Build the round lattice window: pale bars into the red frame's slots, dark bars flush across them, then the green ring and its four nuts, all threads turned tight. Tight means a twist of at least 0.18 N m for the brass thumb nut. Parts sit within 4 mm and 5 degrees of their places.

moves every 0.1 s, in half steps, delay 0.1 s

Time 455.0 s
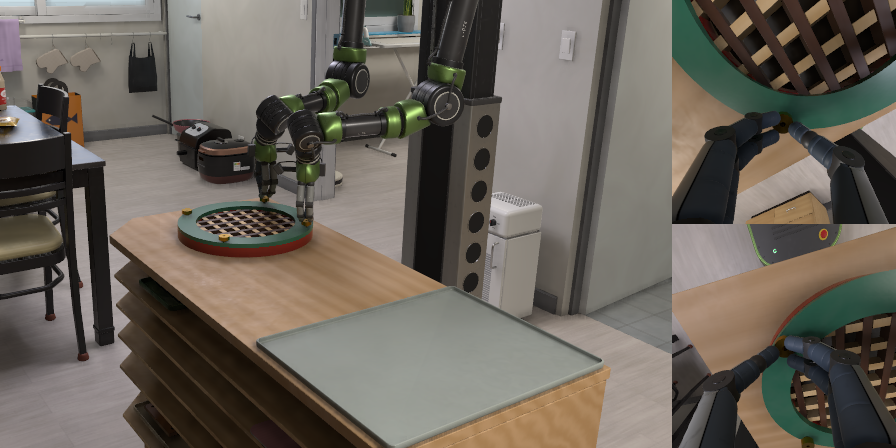C519 R454659775500600499542499409009t500486645i512512647m488513647e509590830 L484658728500600499514501599010t500514646i512487647m488487647e562589741

R499492498500394500500i500512504 L500494503502396499500
R502494499500360500500m500500499 L501494502501362502500
R503496500501346502500m500495498 L503496500501350502500i500500499
R502496499500342503500i500496498 L500496500500344503500m500502499
R502496499500346503500i500492497 L500496500500348503500m500503499
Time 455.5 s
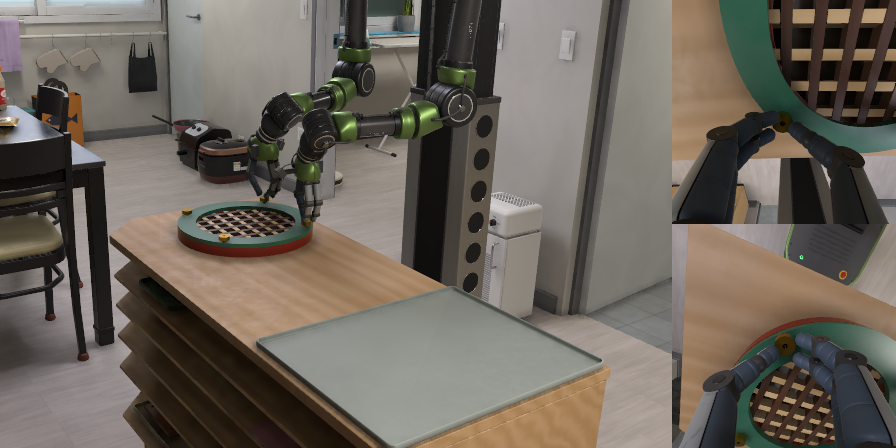C519 R454658774502600500596498471015t500486645i512521650m488515647e516590841 L484658728501600499437502577012t500514646i512487647m488483648e574590745

R499498498498354504500 L497496500501358504500
R497498497498368504500 L497498500499370506500m500502499
R497504497497404505500 L497506500499408506500
R497512497497450505500 L498514501499450506500
R498516501497510503500 L500516503500512503500
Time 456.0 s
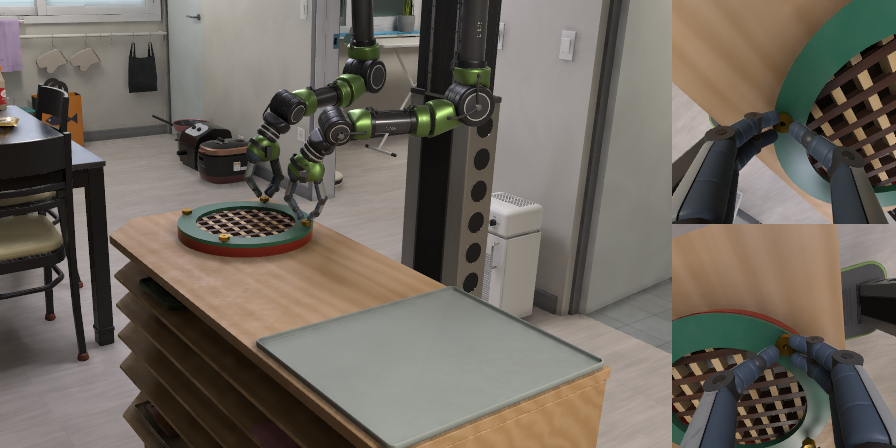C519 R454659774500600500587500549011t500486645i512514647m488514647e522589848 L484659727500600500400500509011t500514646i512486647m488486646e583590748

R500516503498562501500i500499500 L503514503500562500500i500501500
R500516503499602498500 L501516504500600500500
R497514503500630500500 L500514503500628500500m500499502
R496512501500648500500 L500514503502644499500m500498503
R497512503501658502500i500504503 L500512503503654500500m500497503
